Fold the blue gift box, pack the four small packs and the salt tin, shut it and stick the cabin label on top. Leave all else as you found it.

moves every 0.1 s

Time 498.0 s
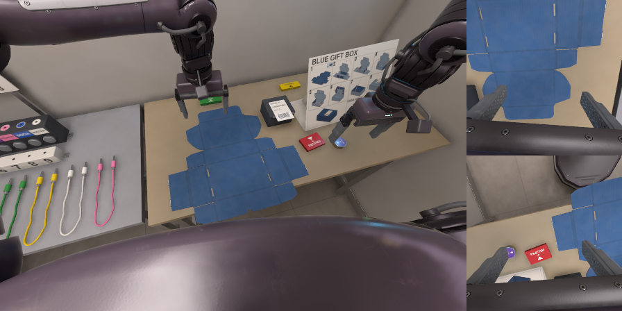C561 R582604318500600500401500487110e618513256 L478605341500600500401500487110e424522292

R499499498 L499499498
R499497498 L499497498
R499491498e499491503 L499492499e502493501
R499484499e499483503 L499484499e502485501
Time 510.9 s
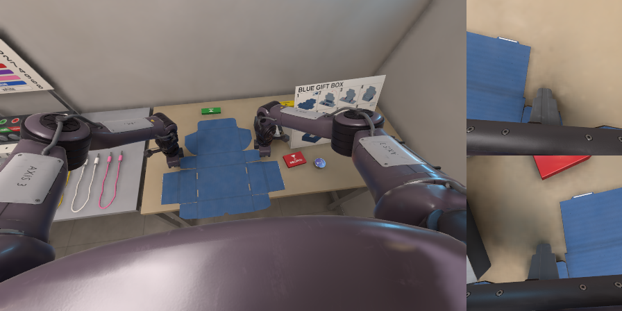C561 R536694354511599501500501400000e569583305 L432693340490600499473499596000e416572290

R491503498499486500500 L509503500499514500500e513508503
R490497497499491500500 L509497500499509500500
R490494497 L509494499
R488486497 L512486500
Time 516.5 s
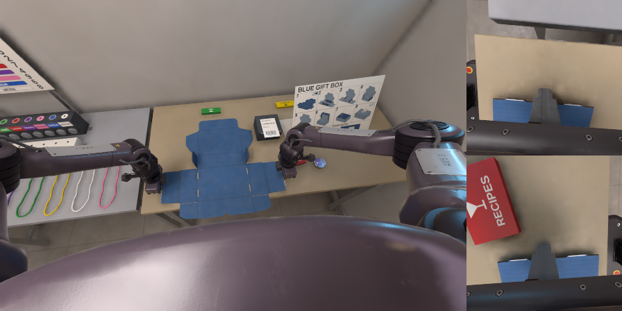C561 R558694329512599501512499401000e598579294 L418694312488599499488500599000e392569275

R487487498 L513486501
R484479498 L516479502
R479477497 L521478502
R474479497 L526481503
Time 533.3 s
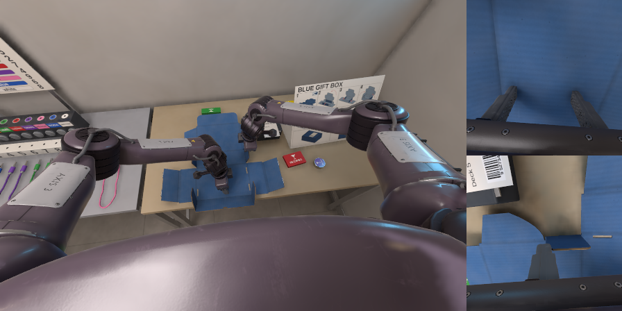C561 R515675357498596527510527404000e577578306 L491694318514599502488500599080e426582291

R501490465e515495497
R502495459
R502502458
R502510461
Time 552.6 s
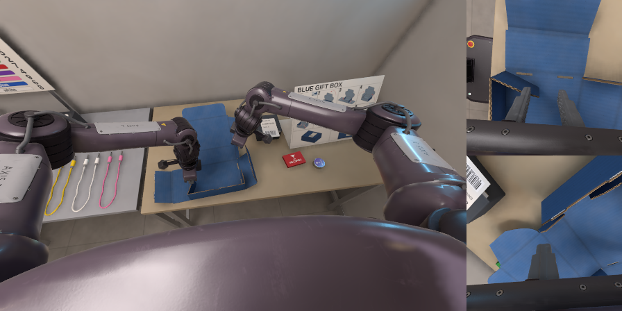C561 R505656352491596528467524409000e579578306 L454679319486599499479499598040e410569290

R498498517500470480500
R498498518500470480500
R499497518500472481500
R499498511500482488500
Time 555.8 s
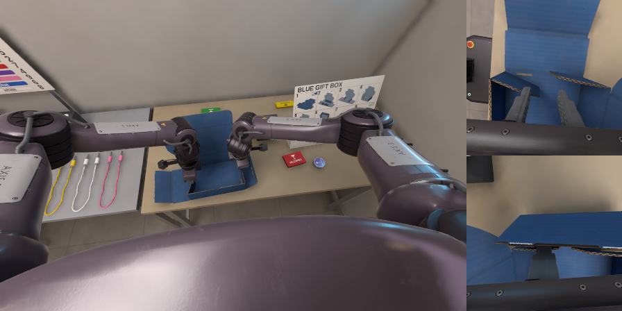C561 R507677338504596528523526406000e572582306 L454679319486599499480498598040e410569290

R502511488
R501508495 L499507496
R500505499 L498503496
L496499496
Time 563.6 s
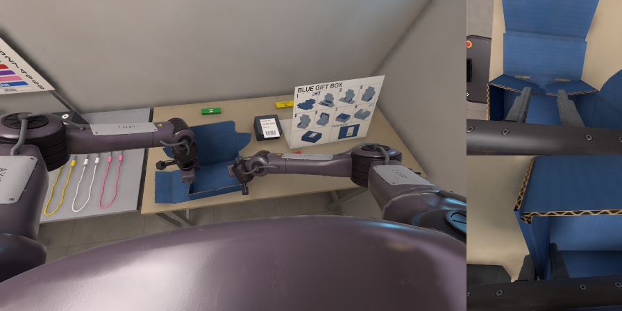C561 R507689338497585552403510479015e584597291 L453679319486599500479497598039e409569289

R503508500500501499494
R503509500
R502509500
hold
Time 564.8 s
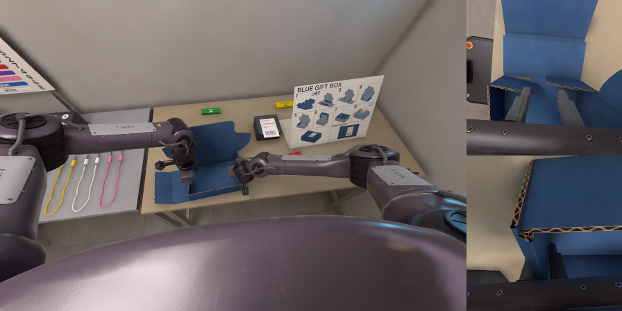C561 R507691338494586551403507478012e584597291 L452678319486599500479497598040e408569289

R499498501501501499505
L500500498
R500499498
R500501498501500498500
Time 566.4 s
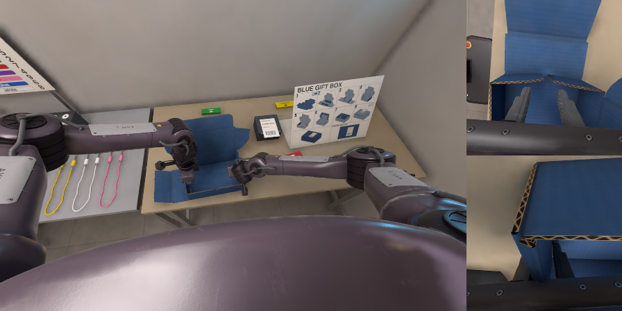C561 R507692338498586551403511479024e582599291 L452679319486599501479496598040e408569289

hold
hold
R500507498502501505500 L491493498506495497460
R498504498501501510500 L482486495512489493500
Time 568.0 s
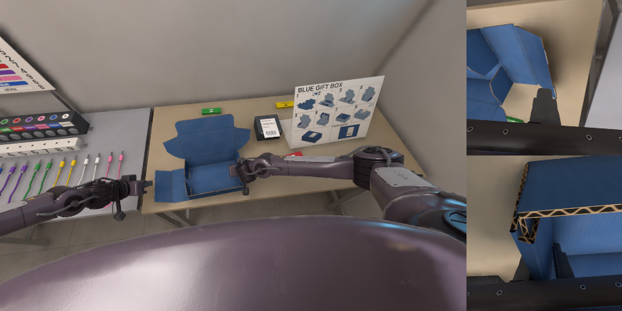C561 R506692338491586550402501480024e586598291 L414676312528582550405529506000e370562233

L484525514501478477500
L488521513501481481500
L494512507501489489500
L499504501
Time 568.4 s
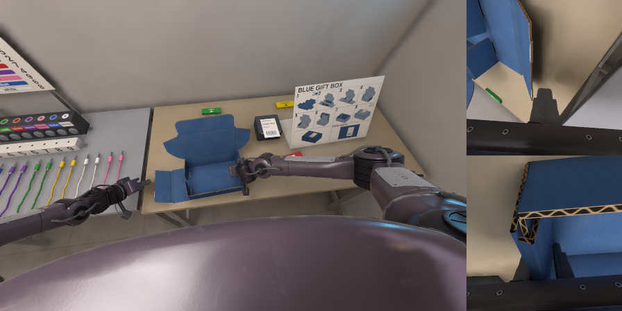C561 R507692338491586550402501480024e586597290 L408685316535572560418554483000e373570236

hold
L502499499500500500500
hold
L502501500
L507510503
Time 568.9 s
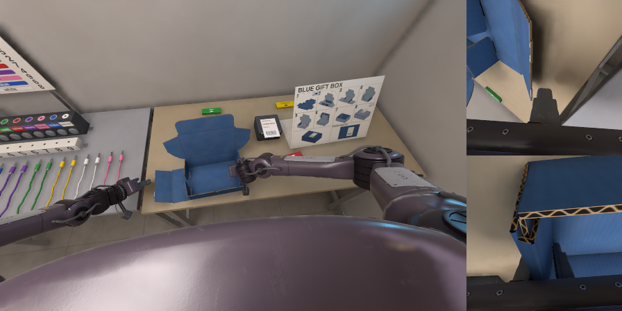C561 R506692338491586550402501480024e586598290 L408686317535572560418555483000e373570237

L514518506
L522517506e509515517
L526510506
L528504506500500501500
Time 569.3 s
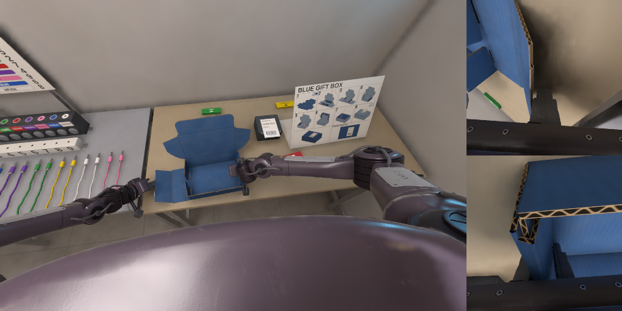C561 R506692338491586550402501480024e586597290 L416692319536572560418555483000e376576243

L528500505
L521496504
L513492501
L511485501500500499500
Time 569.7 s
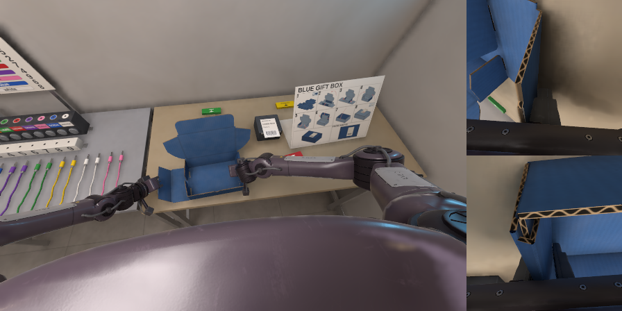C561 R507692338491586550402501480024e586597290 L424691321535572560418554482000e377578244

L512480501501500497540
L511479501502501494540
L510480501502501492540
L511482501502500489540
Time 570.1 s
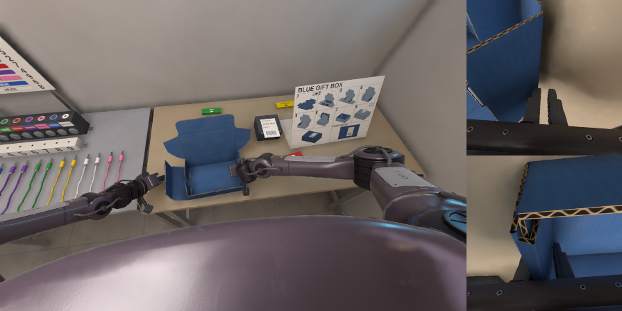C561 R507692338491586550402501480024e586597290 L427683322540568561422560484017e375574242

L513485501502500488529e500499500
L509491501502501492500
L504496500
hold
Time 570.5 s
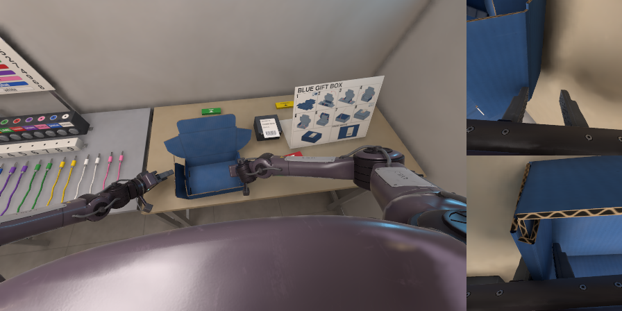C561 R507692338491586550402501480024e586597290 L430679323548562562429569485046e375574241

hold
L516496504500500498500
L530493508501501497500
L536493509500501502500
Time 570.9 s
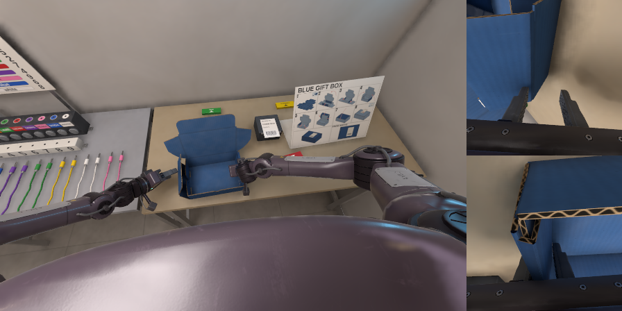C561 R507692338491586550402501480024e586597290 L436678324550560562431571486046e376576243

L534494507498500509500
L530496506497500514500e506501519
Re497499504 L524499504497500517500e508501522
L521504501496501518500
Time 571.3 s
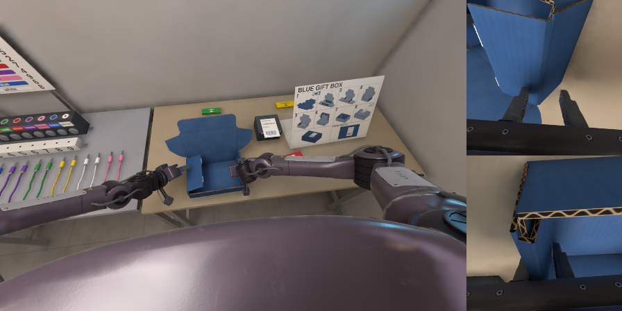C561 R507692338491586550402501480024e586597291 L447676327540569561421559484046e378576250

L516508500496501518494
L511512500496500518500
L506514500496500518500
L501512500497500516500
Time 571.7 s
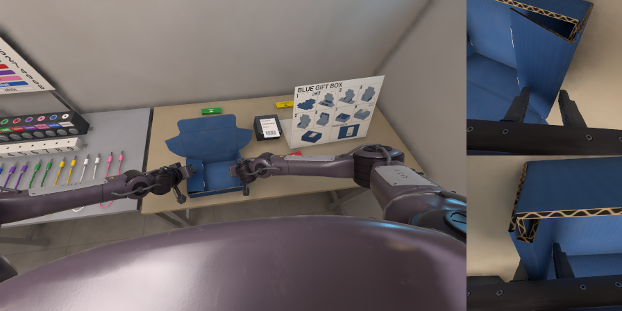C561 R506692338491586550402501480024e585597291 L452680328517581556407532482041e383579259

L502510499498500511494
L501510499498500510500
L502511499497501510494e513506515
L500512498496500512500e516507516
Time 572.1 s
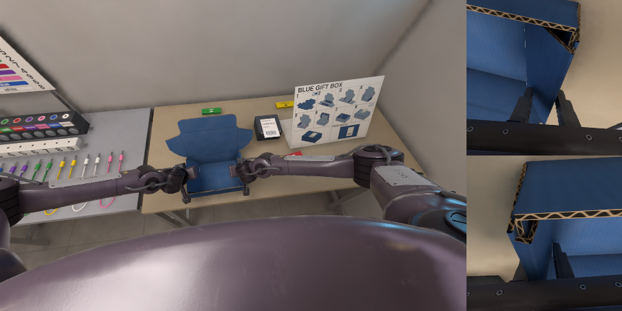C561 R507692338491586550402502480024e585597292 L452683328502584554403515481032e388582265

L499513498496500514494
L496512498497500513500
L494512498498500509494
L493512497498500507500
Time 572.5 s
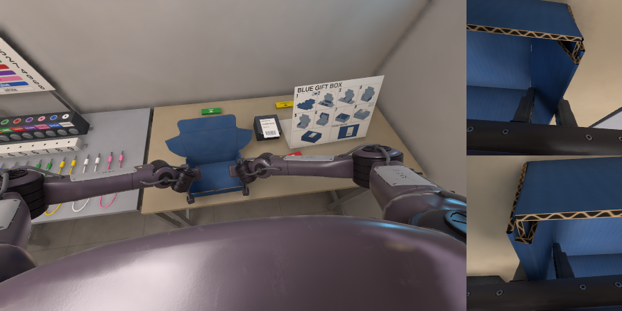C561 R506692338491586550402501480024e585597292 L450686328487585551402496481025e394586269

L495511497498500507494
L496510497498500505500
L498510498499500502494
L498511498
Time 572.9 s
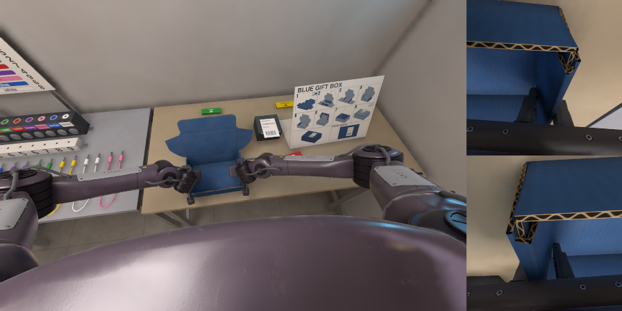C561 R506692338491586550402501480024e585597291 L449688328483585550402491482020e396587270

L499512498499499501494
hold
hold
L500506498499499502494
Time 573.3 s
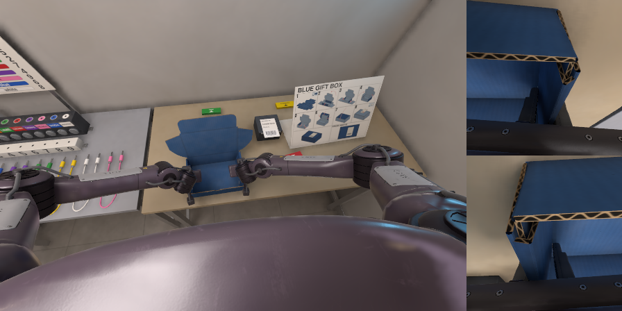C561 R507692338491586550402501480024e585597292 L449690328483585549402491482018e396588270

L500506498499499502494
hold
L501505498500499501500
L501503498500499501494
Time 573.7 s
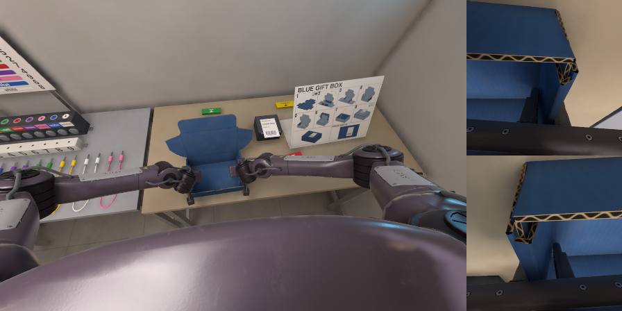C561 R507692338491586550402501480024e585597292 L449690328483585549402491482015e396588270

L501500498
L501499499
L501500499
L501504499500499502495
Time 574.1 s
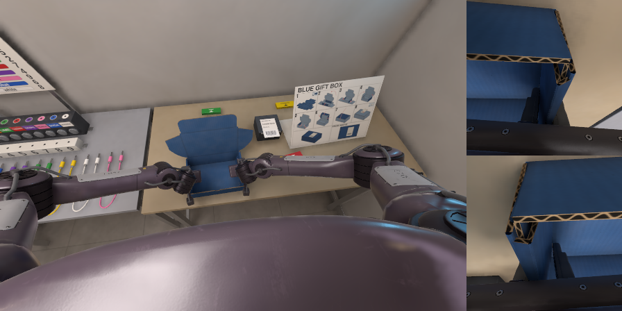C561 R507692338491586550402501480024e585597291 L449690327483585549402491482014e396587269

L501508499e508504505
Le508504505
L501507499
hold
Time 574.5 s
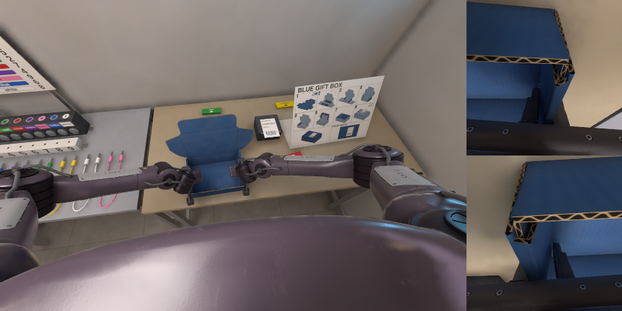C561 R507692338491586550402501480024e585597292 L449690328484585550402492483013e396587271

hold
L501510499499498502505
L501513499
L501514499
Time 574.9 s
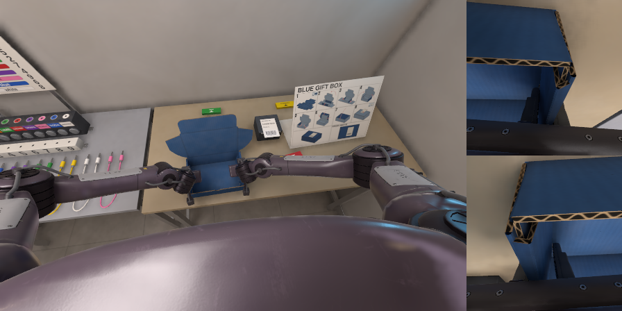C561 R507692338491586550402501480024e585597292 L449691328484585549402492482014e397587271

L502515499500498503505
L501514499
L501514499500499503510
hold
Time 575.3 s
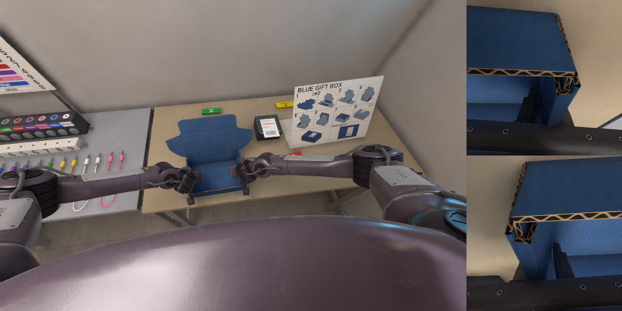C561 R507692339491586550402501480024e585597292 L449692328484586548402492482021e397588271

L501510500
hold
L501511501
L501511501503498502500
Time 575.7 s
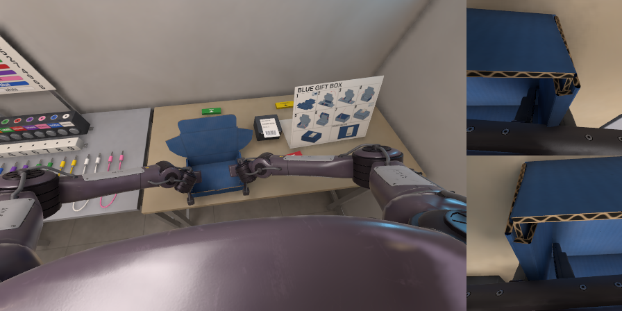C561 R507692339491586550402501480024e585597292 L449693328483587547402491483024e398589271

hold
hold
R504500501502501500511 L503503501504498496511
R507497502 L504496501504498491500
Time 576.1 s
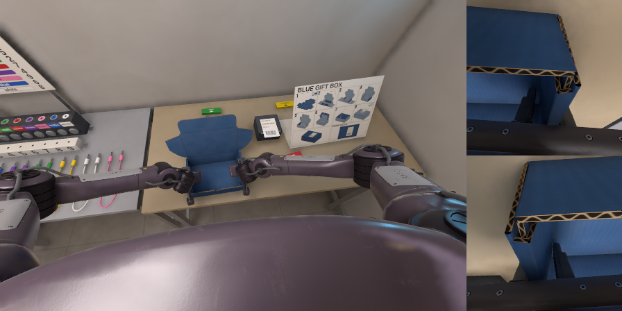C561 R507692338492586550402502481024e585597291 L450692327488587548402496482024e396588270

R506497502 L502496501504498494500
R505496501 L500496500
R502486499 L500485498e496492501
R500473498 L500472498e491488499
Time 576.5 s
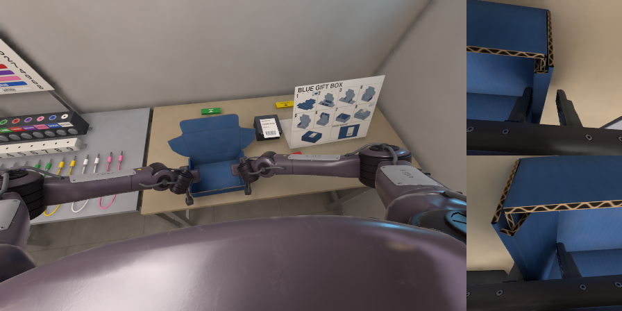C561 R508689338491585551402502481036e588595290 L450689327490586550402500481035e393585268

R499461499500501501497 L500462499501500500500e488487495
R501456499500500500509 L498457499e487487493
R507460500 L492461498e486486492
R512469501 L488469497
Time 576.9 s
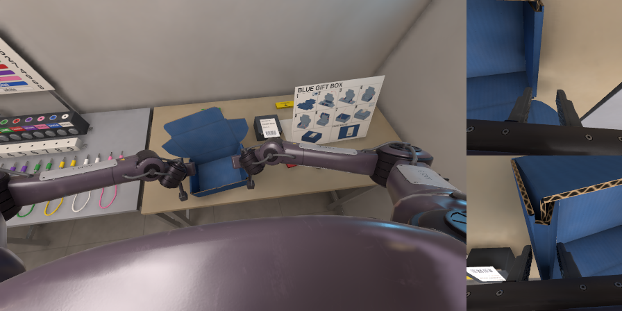C561 R510670338491585552402502481036e594592289 L448670326490586551402500481035e387579265

R509483501 L491483498
L497495499
R500499500500501500490
hold
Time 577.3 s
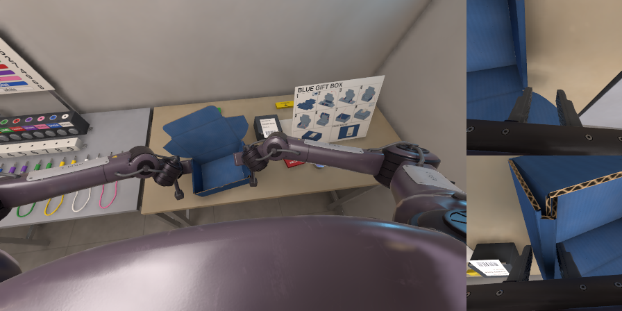C561 R512667338492585551402502481035e595592288 L446667326490586551402500481035e385577263

L500500499
hold
R500500498500500500508
hold
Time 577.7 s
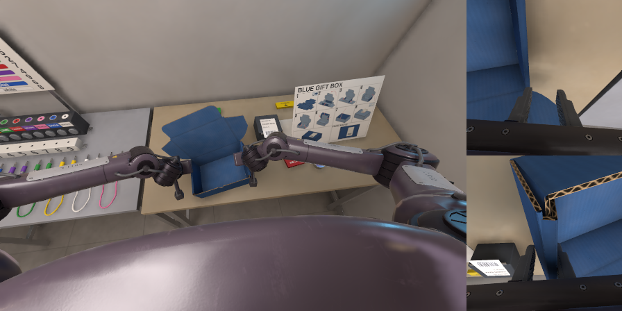C561 R512667338492585551402502481026e595592288 L446667326490586551402500481035e385577263

hold
hold
hold
hold
R505512501500499502500
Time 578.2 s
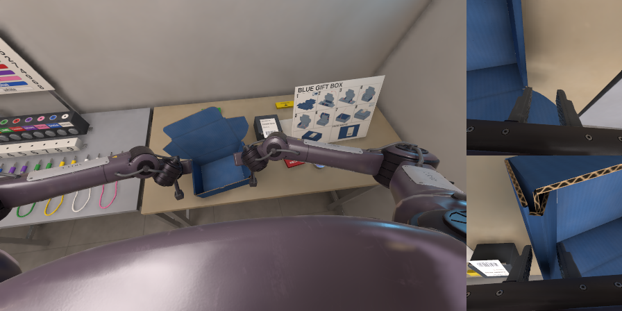C561 R512668338491585551402501481035e595592288 L446667326490586551402500481035e385577263

R509524502
R512529502500499501500
R511529501500499501494
R510527501e498501501
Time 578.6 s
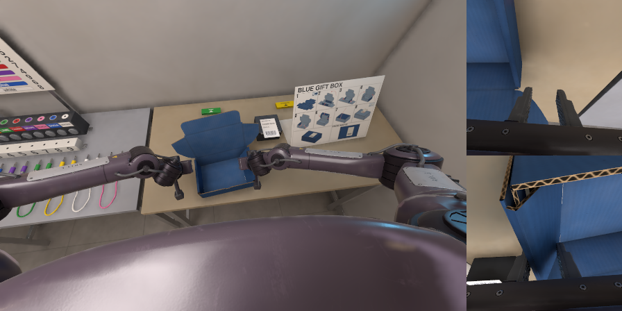C561 R516681340489585551402499480035e597591287 L446667326490586551402500481035e385577263

R509522500500500500494e496501502
R507515500500500499500
R505510499500500498500
R505507499501500497494
